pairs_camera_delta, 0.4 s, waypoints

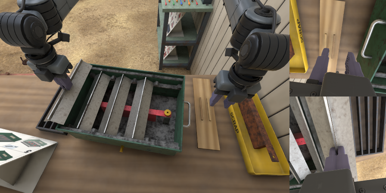R -270 -40 504, 1 51 86, -98 -15 10, 4. L 244 18 472, 1 52 85, -98 -15 10, 34. Base. Camera 640, -1 -51 -86

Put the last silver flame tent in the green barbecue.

R: position x=+150 y=+22 z=-14 rotation rx=-0.1 ry=+0.1 rz=-0.2 grip=-4 | L: position x=+0 y=+0 z=+0
